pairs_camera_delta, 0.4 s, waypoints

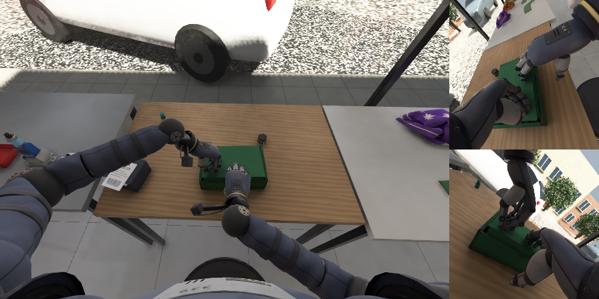R 24 122 675, 2 28 96, 6 -96 28, 81, tips 15 -1 124, 21 95 125, 4 96 125, -13 95 121, -28 95 107. L -53 76 690, -5 71 70, -93 21 -29, 0, tips 16 -46 120, 21 -54 121, 4 -54 122, -13 -58 121, -28 -61 109. Base. Head 0 54. Camera 707, 0 -59 -81

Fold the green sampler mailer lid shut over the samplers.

R: position x=+1 y=+0 z=+0 rotation rx=-6.1 ry=-0.5 rz=+0.0 grip=-13 thumb thumb_x=+0 thumb_y=+0 thumb_z=+0 index index_x=+0 index_y=+0 index_z=+0 middle middle_x=+1 middle_y=-25 middle_z=+1 ring ring_x=+0 ring_y=+0 ring_z=+0 little little_x=+0 little_y=+1 little_z=-1 | L: position x=-8 y=+2 z=-3 rotation rx=-1.4 ry=-1.1 rz=+1.3 thumb thumb_x=+1 thumb_y=-5 thumb_z=-2 index index_x=-1 index_y=+2 index_z=+0 middle middle_x=+0 middle_y=-2 middle_z=+1 ring ring_x=+0 ring_y=-1 ring_z=+0 | base forward=+0 left=+0 turn_left=+0.0 | head pan=+0.0 tilt=-0.1
